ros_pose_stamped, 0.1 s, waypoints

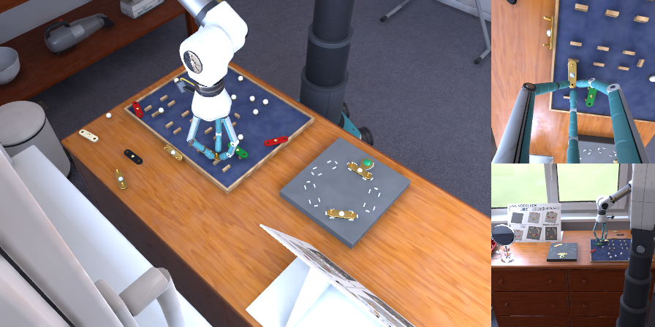R 337 -530 34, 0 0 -100, 0 100 0, 14, tips 0 -14 199, 12 7 200, -12 7 200. Base. Camera 998 -736 837, -58 24 -78, 42 91 -3
pose: {position: {x: 0.3370, y: -0.5302, z: 0.0342}, orientation: {x: -0.002, y: -1.000, z: 0.000, w: 0.002}}
gripper: {position: 0.0144}
thumb: {thumb_x: 0.0000, thumb_y: -0.0137, thumb_z: 0.1994}
index: {index_x: 0.0116, index_y: 0.0067, index_z: 0.1998}
middle: {middle_x: -0.0116, middle_y: 0.0072, middle_z: 0.1997}
base: {forward: 0.0000, left: 0.0000, turn_left: 0.000}

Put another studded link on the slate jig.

pose: {position: {x: 0.3369, y: -0.5301, z: 0.0342}, orientation: {x: -0.002, y: -1.000, z: 0.001, w: 0.002}}
gripper: {position: 0.0050}
thumb: {thumb_x: 0.0000, thumb_y: -0.0087, thumb_z: 0.1994}
index: {index_x: 0.0066, index_y: 0.0037, index_z: 0.1998}
middle: {middle_x: -0.0066, middle_y: 0.0041, middle_z: 0.1997}
base: {forward: 0.0000, left: -0.0007, turn_left: -0.001}
